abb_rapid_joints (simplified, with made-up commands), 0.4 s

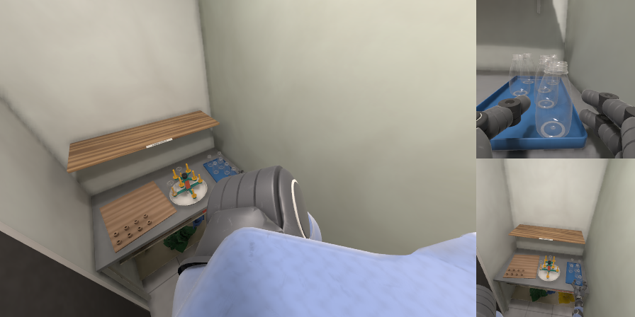R joints -28 17 46 78 5 15 123, 305 -1007 841, 68 -73 -6, -73 -68 -1, 70, tips 0 -47 176, 15 46 178, -15 45 178. Torso joints 932. Base. Head -77 38. Camera 69 -94 1760, 18 -76 -62, -97 -23 0
MoveAbsJ [-28.1,16.7,45.9,77.5,5.2,15.3,123.2], v10, fine, tool0;
g_MoveTo 70.1;
Set_thumb [0.0,-46.9,176.5];
Set_index [15.2,45.8,178.4];
Set_middle [-15.2,45.5,178.0];
Set_torso [931.6];
Set_base [0.0,0.0,0.0];
Set_head [-77.0,38.0];

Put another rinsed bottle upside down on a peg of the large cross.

MoveAbsJ [-26.6,18.2,45.7,75.6,4.9,14.8,123.0], v60, fine, tool0;
g_MoveTo 70.3;
Set_thumb [0.0,-46.6,176.5];
Set_index [15.2,46.1,178.5];
Set_middle [-15.2,45.7,178.1];
Set_base [-0.1,0.0,0.0];
Set_head [-76.9,38.0];
